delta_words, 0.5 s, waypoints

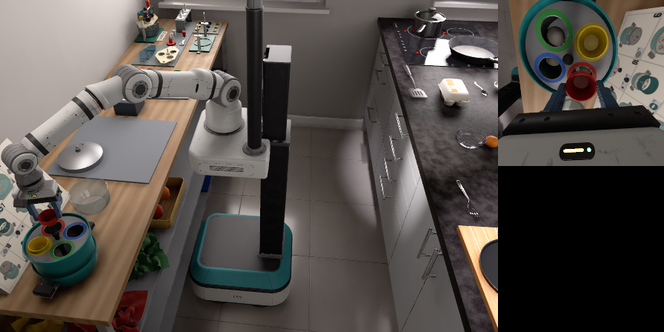R -614 923 840, 0 100 1, -99 0 -16, 55. Base. Camera 1106, -1 66 75, 100 1 0

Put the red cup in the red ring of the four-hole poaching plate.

R left 3 down 28 near 1 tipnear 1 close 2 B500500500
